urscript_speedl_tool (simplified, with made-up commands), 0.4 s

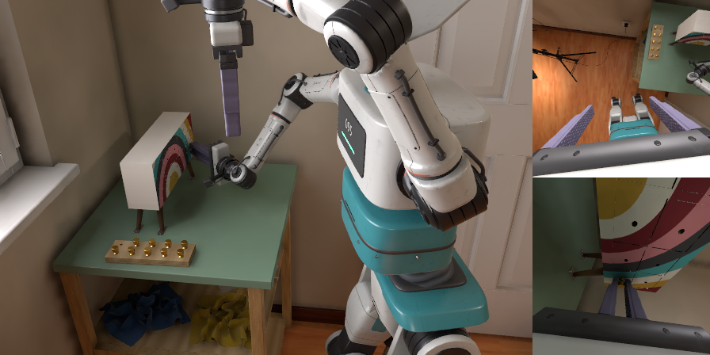R -259 742 1511, -64 0 76, 0 -100 0, 16. L -75 354 860, 0 100 0, -11 0 99, 128. Base. Camera 1630, -2 49 87, 100 4 0

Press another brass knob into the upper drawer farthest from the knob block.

right: speedl(in_tool([-0.006, -0.003, -0.007, 0.00, -0.02, 0.00]), a=5)
right: rq_move(200)
left: speedl(in_tool([0.000, 0.000, 0.000, 0.00, 0.00, 0.00]), a=5)
left: rq_move(0)
set_base([0.001, 0.000, 0.002])
